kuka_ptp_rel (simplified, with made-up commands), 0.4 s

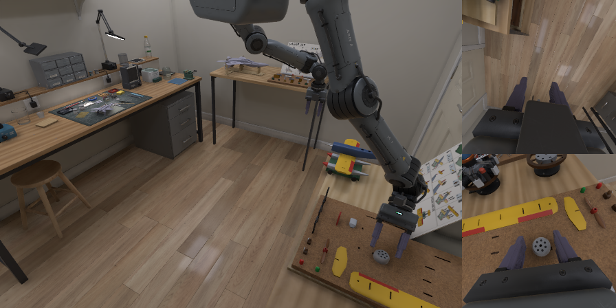R joints -2 28 5 40 -13 -82 -24, 113 -605 895, -70 -27 -67, -36 93 0, 56. L joints 34 -4 -32 42 -41 -69 -79, 516 29 990, 0 0 -100, -53 85 0, 48. Torso joints 757. Base. Camera -541 -738 1534, 48 68 -55, 82 -57 1

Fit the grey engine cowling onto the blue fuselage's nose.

R: PTP_REL {A1 4.06, A2 -0.13, A3 -2.17, A4 -7.38, A5 1.32, A6 3.67, A7 -0.91}
L: PTP_REL {A1 0.07, A2 -0.03, A3 0.00, A4 -0.08, A5 0.03, A6 0.03, A7 -0.04}
